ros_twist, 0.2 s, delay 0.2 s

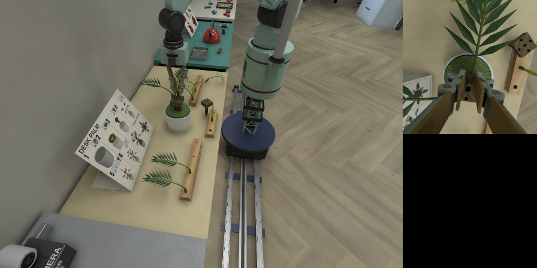R 495 498 956, -1 1 -100, -100 -1 1, 19. Base. Camera 229 1385 1583, 10 -68 -72, -99 -17 2

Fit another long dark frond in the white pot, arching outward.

twist: {linear: {x: 0.001, y: 0.002, z: 0.120}, angular: {x: 0.00, y: 0.00, z: 0.00}}
gripper: {position: 0.019}
cmd_vel: {linear: {x: 0.000, y: 0.000}, angular: {z: 0.00}}
